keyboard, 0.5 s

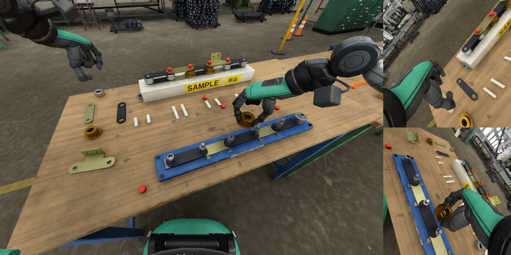R 172 283 274, 0 100 1, -85 -1 53, 34, tips 16 22 124, 24 71 125, 6 71 125, -10 42 56, -22 42 51. L -303 206 388, -1 100 1, 0 1 -100, 29, tips 16 -16 107, 16 -77 107, 6 -43 74, -10 -40 66, -21 -39 60. Base. Head 0 40. Camera 390, 0 77 64, 100 0 0

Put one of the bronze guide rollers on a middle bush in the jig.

R> d44 f9 s4 q6 x15
